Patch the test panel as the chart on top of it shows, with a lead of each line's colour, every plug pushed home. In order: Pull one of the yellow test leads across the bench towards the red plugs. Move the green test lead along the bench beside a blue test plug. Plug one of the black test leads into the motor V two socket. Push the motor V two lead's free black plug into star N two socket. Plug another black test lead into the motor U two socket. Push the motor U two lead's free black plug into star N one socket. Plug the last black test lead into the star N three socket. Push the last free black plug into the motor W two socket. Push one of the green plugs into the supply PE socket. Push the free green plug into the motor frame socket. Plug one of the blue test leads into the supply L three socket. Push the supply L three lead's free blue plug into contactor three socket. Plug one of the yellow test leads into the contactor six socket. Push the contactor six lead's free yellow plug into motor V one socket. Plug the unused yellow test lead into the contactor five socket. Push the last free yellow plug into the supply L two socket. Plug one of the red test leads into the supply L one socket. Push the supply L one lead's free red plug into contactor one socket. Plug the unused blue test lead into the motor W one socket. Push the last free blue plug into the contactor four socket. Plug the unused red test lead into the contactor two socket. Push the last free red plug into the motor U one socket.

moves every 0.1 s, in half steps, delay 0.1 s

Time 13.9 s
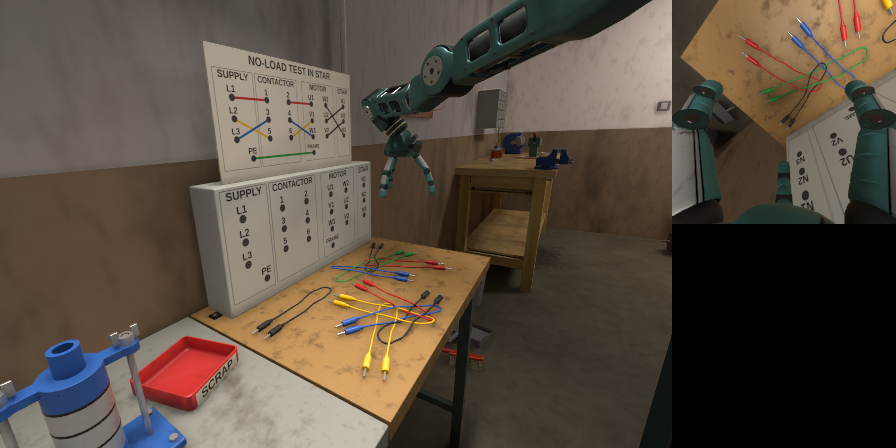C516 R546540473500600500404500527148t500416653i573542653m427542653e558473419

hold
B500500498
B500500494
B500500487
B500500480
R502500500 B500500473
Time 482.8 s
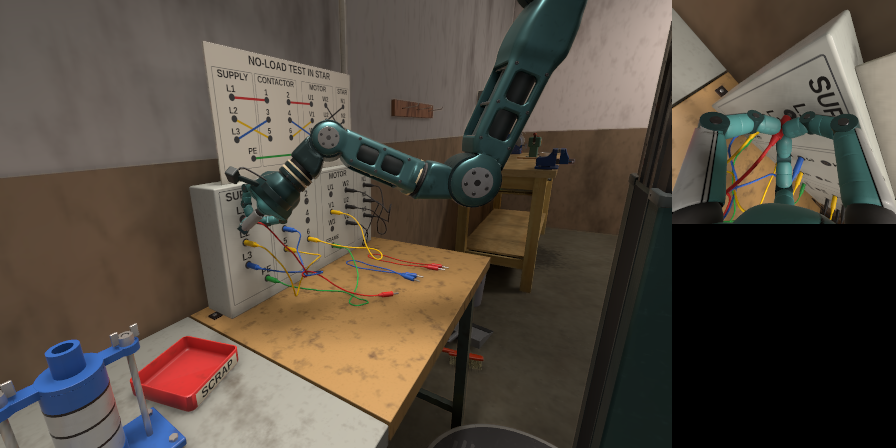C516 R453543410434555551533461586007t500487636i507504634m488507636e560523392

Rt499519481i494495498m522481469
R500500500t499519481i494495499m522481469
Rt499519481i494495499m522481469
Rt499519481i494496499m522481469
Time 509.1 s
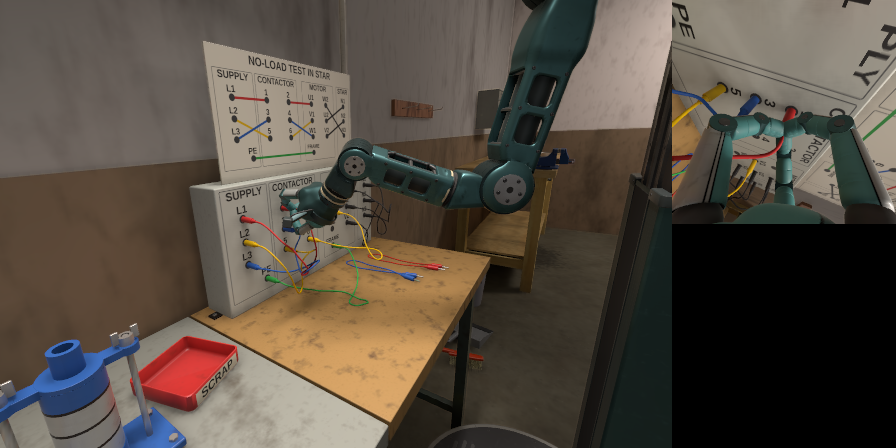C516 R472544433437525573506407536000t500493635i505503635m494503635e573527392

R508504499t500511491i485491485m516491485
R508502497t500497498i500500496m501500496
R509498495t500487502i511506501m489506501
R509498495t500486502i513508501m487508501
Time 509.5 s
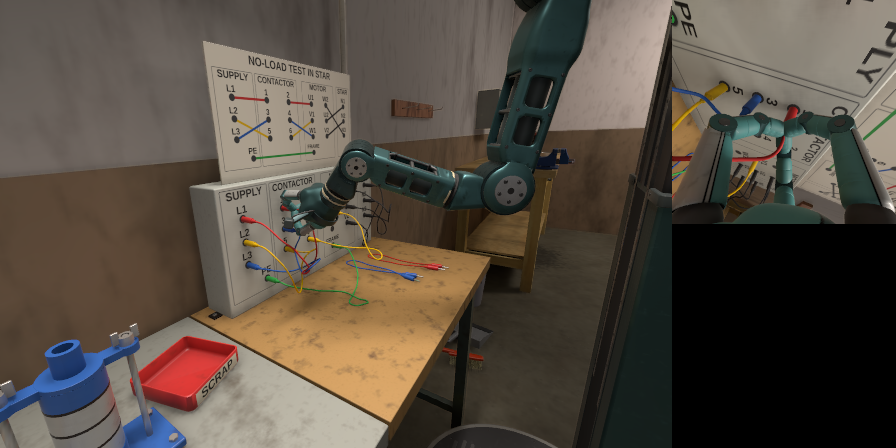C516 R473544433437525574506407536000t500492635i506503635m494504634e575527392

R509500493t500488502i513508502m486508502
R509498491t500496500i506504501m494504501
R514490490i501501501m499501501
R520480487498502498500t500501500i499499500
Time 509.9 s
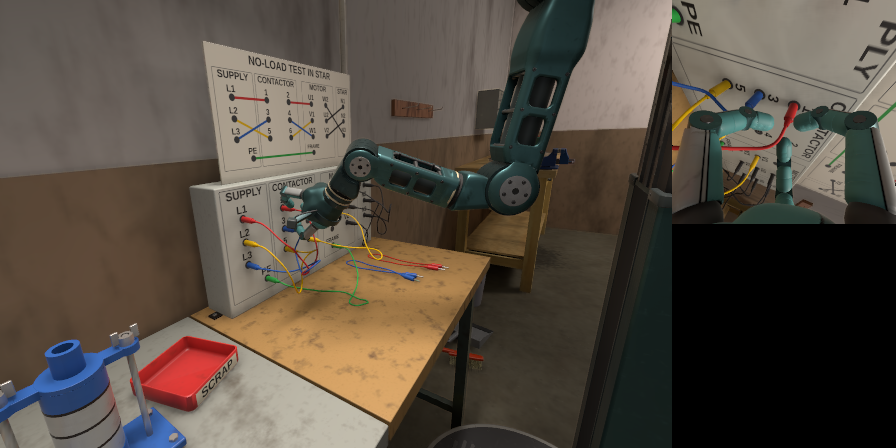C516 R475544432437525574506407537027t500478637i519511637m481511636e576527391

R527470481495508493500t500501500
R532462476490514486500
R534456474488518484500
R532460476488520482500
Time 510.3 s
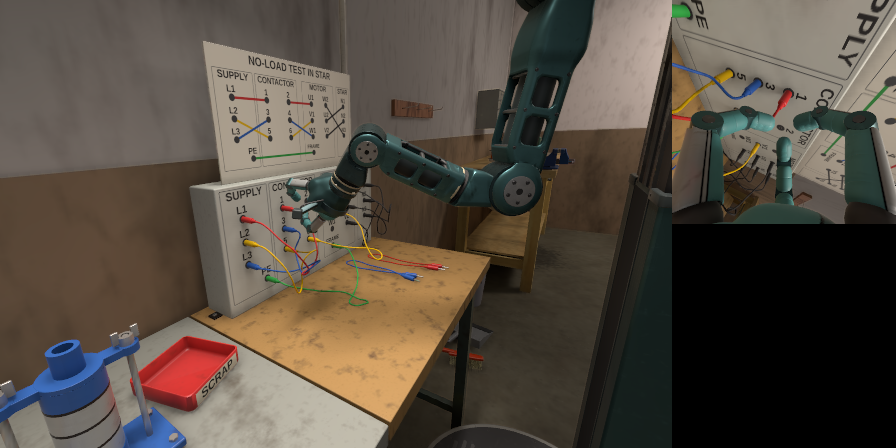C516 R481537428444532576502409541025t500479637i518510637m482511637e575527390

R520474485491514489500
R507490495497506495500
R502500500
hold
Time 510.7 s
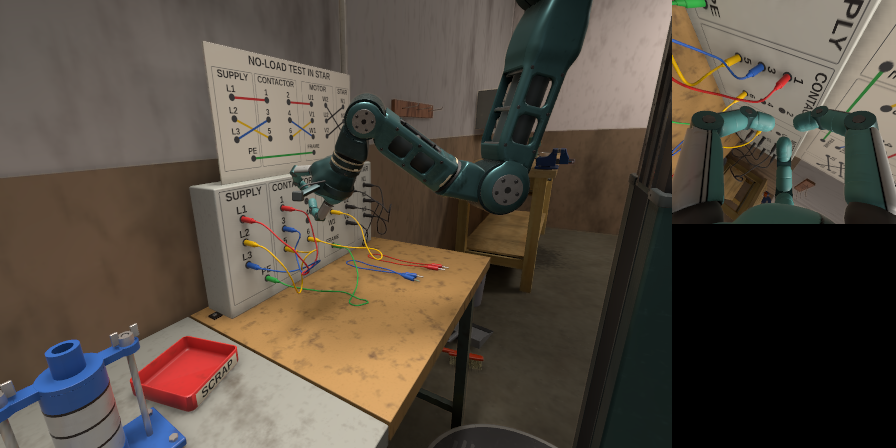C516 R485533425452539578500411545025t500479637i518510637m482510637e571526390

hold
hold
R521502493498492498500t500497500i502501500m498501500
R544506488495482495500t500491500i507504500m493504500
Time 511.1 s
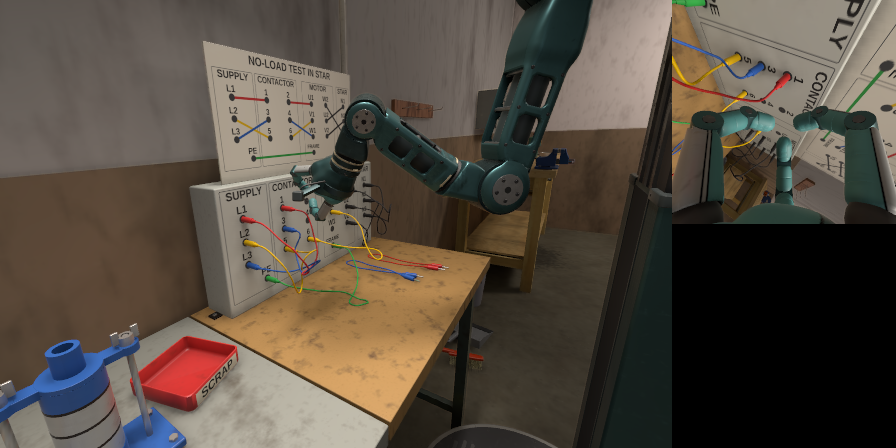C516 R485533425452539578500411545025t500479637i518510637m482510637e571526390

R566518491487464490500t500487502i512507503m488507503
R573530498484450486500t500487507i515509510m485509510
R576538504484442484500t500485515i514508514m486508514
R571544510488442486500t500488513i512507512m489507512
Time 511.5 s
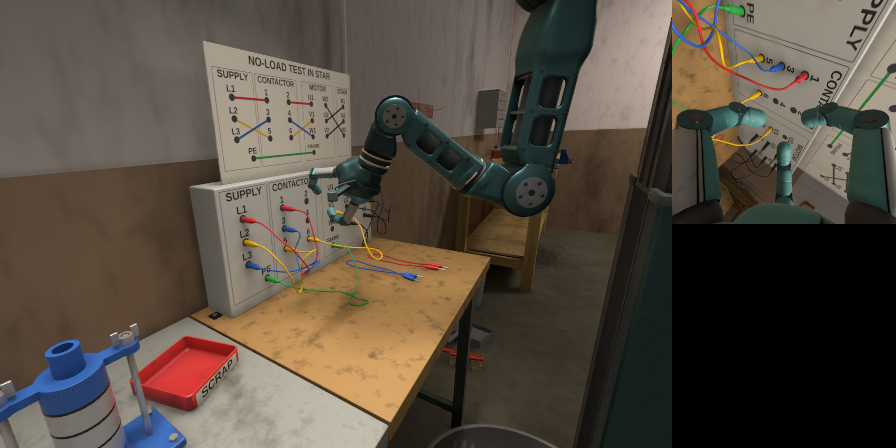C516 R498538423436550558479416550055t500465642i531518643m468518644e590528390

R569548512494442487500
R567550511500444488500
R567552511508444489500
R567554513514444486500t500498500
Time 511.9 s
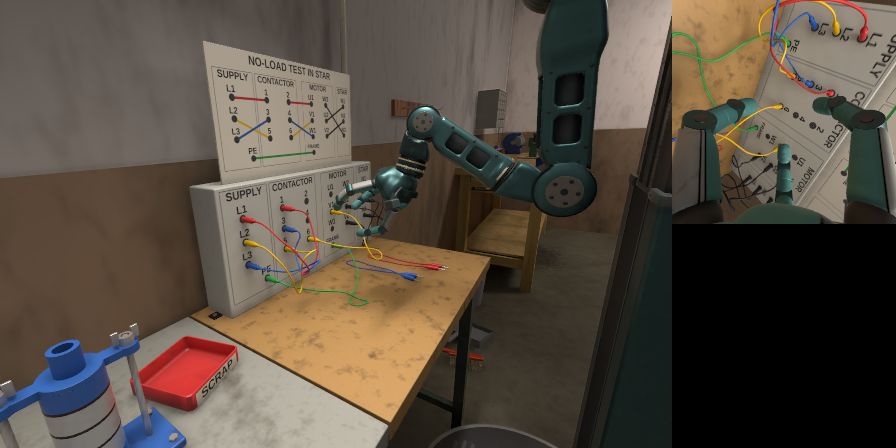C516 R512548424423558527454421539075t500455653i541523652m460523653e600527382

R563552515521444481500
R556550516523446477500
R550548515526446473500
R548546515524446469500
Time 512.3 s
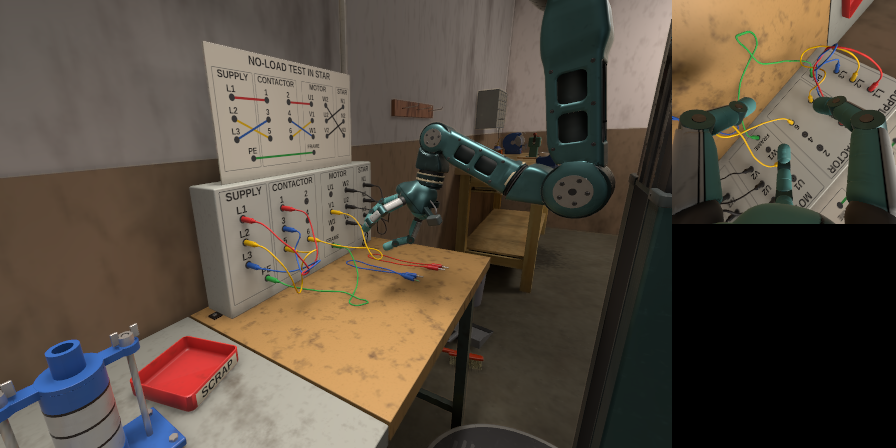C516 R525559427425566505434425506076t500454653i541523652m460523653e600526378

R546544514521446467500
R544544514517446466500
R543546514513446463500
R542548516507448461500
